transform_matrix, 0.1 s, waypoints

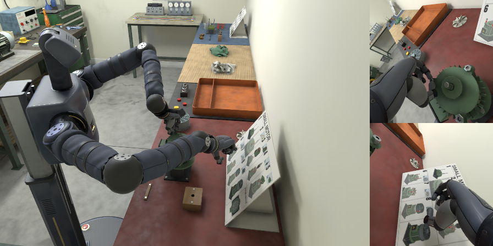R 620 -221 172, 36 0 -93, 66 71 26, 10, tips 18 29 106, 18 65 108, 6 44 74, -10 40 66, -22 39 60. L 456 -1 166, 0 0 -100, -61 -79 0, 0, tips 18 -36 106, 18 -58 108, 6 -43 70, -10 -40 63, -21 -39 56. Base. Camera 299 -1021 873, 17 83 -54, 98 -21 -1
right matrix: -0.661 0.657 0.363 0.620 0.705 0.709 0.002 -0.221 -0.256 0.257 -0.932 0.172; gripper: 0.010; thumb: 0.018 0.029 0.106; index: 0.018 0.065 0.108; middle: 0.006 0.044 0.074; ring: -0.010 0.040 0.066; little: -0.022 0.039 0.060
left matrix: 0.790 -0.613 0.000 0.456 -0.613 -0.790 -0.004 -0.001 0.002 0.003 -1.000 0.166; gripper: 0.000; thumb: 0.018 -0.036 0.106; index: 0.018 -0.058 0.108; middle: 0.006 -0.043 0.070; ring: -0.010 -0.040 0.063; little: -0.021 -0.039 0.056
base: 0.000 0.000 0.000

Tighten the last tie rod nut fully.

right matrix: -0.658 0.662 0.358 0.620 0.709 0.705 0.001 -0.221 -0.252 0.254 -0.934 0.171; thumb: 0.016 0.028 0.106; index: 0.018 0.066 0.108; middle: 0.007 0.044 0.073; little: -0.021 0.039 0.060
left matrix: 0.630 -0.776 0.000 0.456 -0.776 -0.630 0.003 0.000 -0.002 -0.002 -1.000 0.166; thumb: 0.022 -0.064 0.084; index: 0.025 -0.029 0.084; middle: 0.006 -0.043 0.066; ring: -0.010 -0.040 0.059; little: -0.020 -0.040 0.055
